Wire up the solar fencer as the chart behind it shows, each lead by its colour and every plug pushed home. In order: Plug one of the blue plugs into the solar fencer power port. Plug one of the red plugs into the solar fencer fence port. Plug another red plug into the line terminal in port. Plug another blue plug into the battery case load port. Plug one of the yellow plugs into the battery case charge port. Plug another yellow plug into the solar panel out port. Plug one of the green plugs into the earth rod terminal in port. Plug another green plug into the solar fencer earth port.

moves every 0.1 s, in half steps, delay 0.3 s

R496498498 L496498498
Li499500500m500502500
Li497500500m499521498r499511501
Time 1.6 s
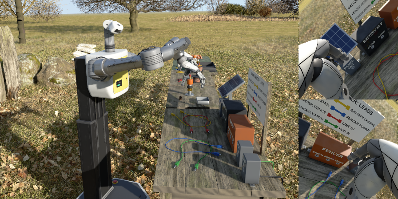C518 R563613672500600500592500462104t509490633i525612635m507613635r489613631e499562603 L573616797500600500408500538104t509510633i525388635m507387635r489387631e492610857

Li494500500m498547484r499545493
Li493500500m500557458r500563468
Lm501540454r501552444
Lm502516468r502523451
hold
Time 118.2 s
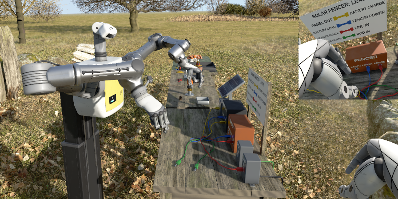C518 R506614509520597514558500419017t515528634i516574636m507547580r489543571e403557482 L568615669505597476402500480017t515473634i516426635m507453580r489456571e512557759

hold
L491516489498506500500
L484536473494512498500
L479556457490518499500
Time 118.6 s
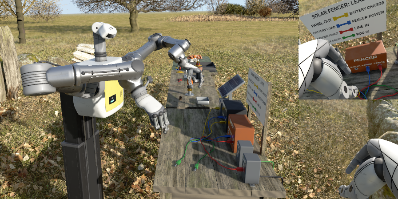C518 R505614508520597515558500419017t515528634i516574636m507547580r489543571e403557482 L567614669505597476402500480017t515473634i516426635m507453580r489456571e512557759

L472568446488522499500
L468578440488526499500
L468582438486526499500
L468582438486526499500
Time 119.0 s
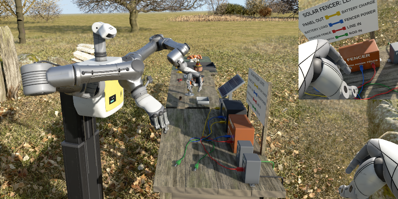C518 R505614508520597514558500419017t515528634i516574636m507547580r489543571e403557481 L564624662503596471400500490017t515473634i516426635m507453580r489456571e517561757

L468582438486526501500
L468582438486526501500e546560471
L470582438486526501500e546562465
L470582436486528503500
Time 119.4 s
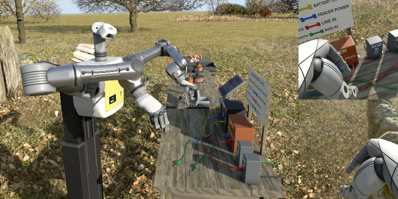C518 R506614508520597514558500419017t515528634i516574636m507547580r489543571e403557482 L557641648496593462400500510017t515473634i516426635m507453580r489456571e526571752

L470582436486528503500
L470584438486526503500
L470584438488526505500
L472584442488524505500
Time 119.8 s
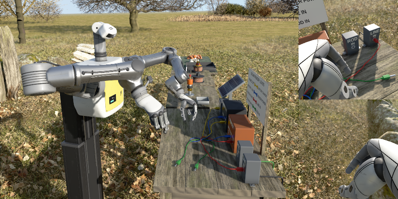C518 R506614508520597514558500419017t515528634i516574636m507547580r489543571e403557482 L551659634486588455404500530017t515473634i516426635m507453580r489456571e535586744

L479584449490520503500
L484582465492514503500
L489576479496508502500e497572478
L495564492498504500500e486566493
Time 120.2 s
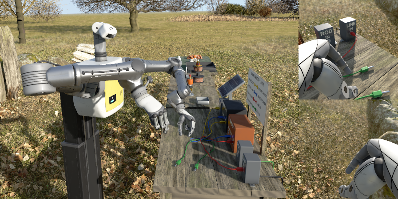C518 R506614508520597514558500419017t515528634i516574636m507547580r489543571e403557482 L544677620474583451412500547017t515473634i516426635m507453580r489456571e541602736

L498546500e482552501
L500522502e488530503
L500506502
hold
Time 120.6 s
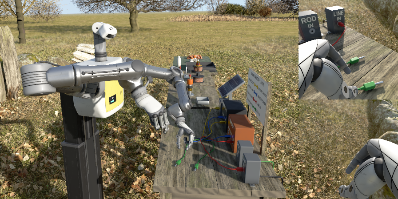C518 R506614508520597515558500419017t515528634i516574636m507547580r489543571e403557482 L542692616470582451415500552017t515473634i516426635m507453580r489456571e539615733

hold
hold
hold
hold
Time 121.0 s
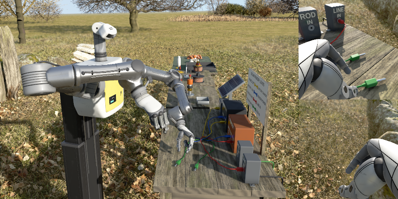C518 R505614508520597515558500419017t515528634i516574636m507547580r489543571e403557482 L543694616470582451415500552017t515473634i516426635m507453580r489456571e538617733

L500498502
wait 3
L494512494
L487524487500498500500e489540489
L485530483e481556489
L485532479500498500500
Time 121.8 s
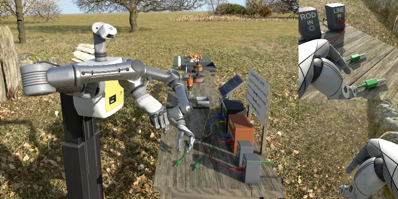C518 R505614508520597515558500419017t515528634i516574636m507547580r489543571e403557482 L543694616470582451414500552017t515473634i516426635m507453580r489456571e538618733

L482526473
L478518467
L478510469
L482506473
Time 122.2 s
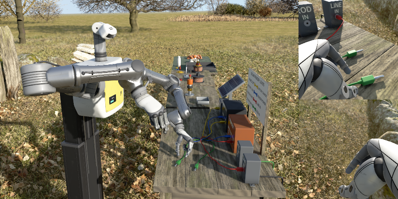C518 R505614508520597515558500419017t515528634i516574636m507547580r489543571e403557482 L540701612470582451414500551017t515473634i516426635m507453580r489456571e535629730

L489502485
hold
hold
hold
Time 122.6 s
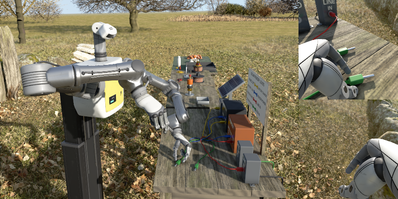C518 R505614508520597515558500419017t515528634i516574636m507547580r489543571e403557482 L536703605471582451414500551017t515473634i516426635m507453580r489456571e534634726

Lt501496500i500503500
Lt501494500i500504500
Li500504500
Lt501495500i500505500
Lt501496500i500505500
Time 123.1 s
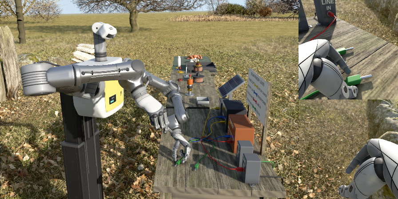C518 R505614508520597515558500419017t515528634i516574636m507547580r489543571e403557482 L536703605471582451414500551014t515471634i516427635m507453580r489456571e534634726

Lt501496500i501505500
Lt501496500i501505500
Lt500499500i500501500
Lt501486495i502514495m500500498r500500499
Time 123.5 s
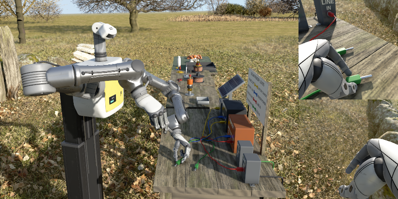C518 R505614508520597515558500419017t515528634i516574636m507547580r489543571e403557482 L536703605471582451414500551005t516464634i517433635m507453580r489456571e534634726

Lt503473488i505527488m500500496r500500497
Lt505464482i507535482
Lt504465483i507534482m500500497r500500497
L503498510t504466484i507535482m500500497r500500497
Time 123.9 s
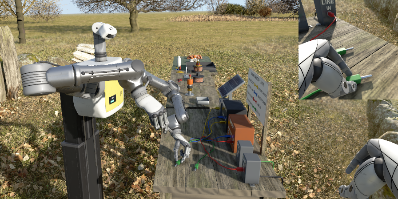C518 R505614508520597515558500419017t515528634i516574636m507547580r489543571e403557482 L536703605471582451414500551002t516462634i517435635m507453579r489456571e534634726

L512496525t504466484m500500497r500500497e489494521
L521494541t504466483m500500497r500499497e486486533
L525494548t504465483m500500497r500499497e496470534
L525484544t504465483m500500497r500499497
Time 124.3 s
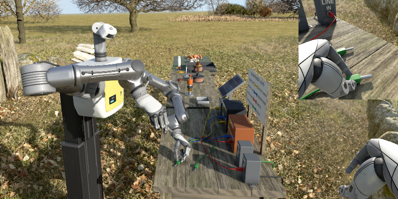C518 R505614508520597515558500419017t515528634i516574636m507547580r489543571e403557482 L536703606471582451414500551001t517461634i517436635m507452575r489456566e533634728

L523466539t504466483m500500497r500499497
L514444527t504466483m500500497
L505424514t504466483m500499497r500499498
L502414502500494502500t504466483r500499499
